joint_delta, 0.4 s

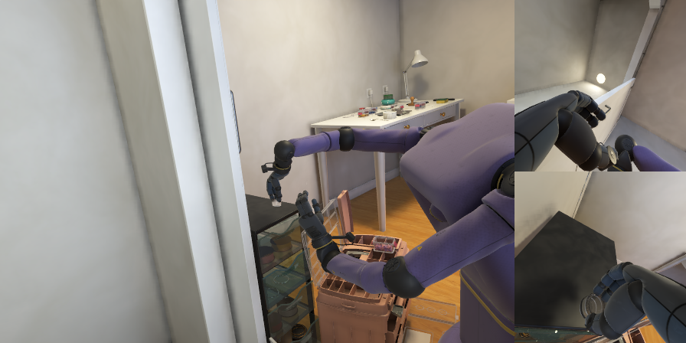R joints 122 35 -90 78 64 -100 106, 751 -298 710, -2 14 -99, 40 -91 -13, 30, tips 16 17 105, 26 63 106, 7 63 106. L joints 79 -2 -86 60 68 79 48, 635 -99 763, 7 -77 63, -55 -56 -62, 44, tips 16 -11 105, 26 -70 107, 7 -70 107. Torso joints 19. Camera 655 947 1142, 12 -96 -25, -99 -9 -13

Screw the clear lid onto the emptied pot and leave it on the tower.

R475502466495431524490485t501515497i500489497m500495499 L500500500500500500500501t500500500i500500500m500500499
